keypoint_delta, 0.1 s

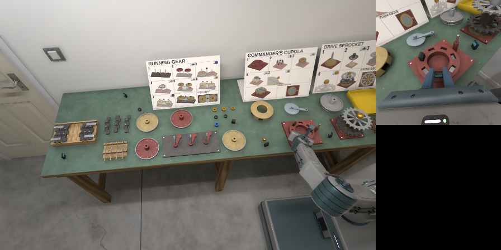R 586 1068 602, 42 64 64, 84 -1 -54, 21. Base. Camera 1127, -2 84 53, 100 3 0

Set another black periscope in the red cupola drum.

R500504500518500489482500511 B500500500
